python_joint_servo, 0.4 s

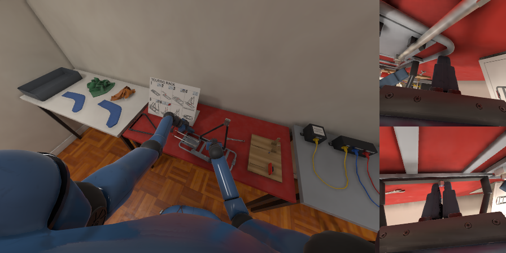R joints -22 3 93 -17 -51 24, 594 -68 36, 74 4 -67, -6 100 0, 9. L joints 3 40 38 46 -75 -94, 669 88 28, 13 -69 -71, 98 18 1, 0. Torso joints 645. Base. Camera 102 12 805, 61 10 -78, 17 -99 0
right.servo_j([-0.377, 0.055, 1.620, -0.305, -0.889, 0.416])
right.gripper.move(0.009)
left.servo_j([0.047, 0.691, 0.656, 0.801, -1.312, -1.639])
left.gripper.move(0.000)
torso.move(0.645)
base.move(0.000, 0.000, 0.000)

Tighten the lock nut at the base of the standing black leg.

right.servo_j([-0.559, 0.252, 1.364, -0.767, -1.279, 1.229])
right.gripper.move(0.000)
left.servo_j([0.046, 0.702, 0.621, 0.796, -1.295, -1.649])
